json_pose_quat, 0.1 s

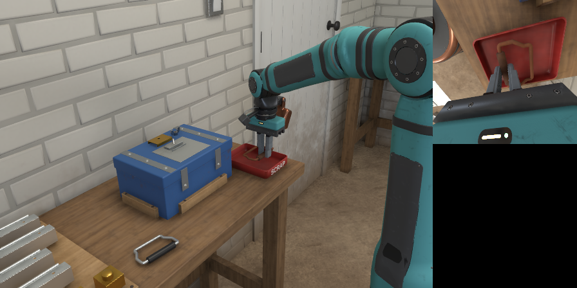R 557 -245 54, 0 0 -100, 100 1 0, 15. Camera -47 669 603, 60 -68 -43, -76 -64 -4
{"arm": {"position": [0.557, -0.245, 0.054], "rotation": [0.000, -0.702, -0.712, -0.002], "gripper": 0.015}}

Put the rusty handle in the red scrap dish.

{"arm": {"position": [0.556, -0.245, 0.047], "gripper": 0.000}}
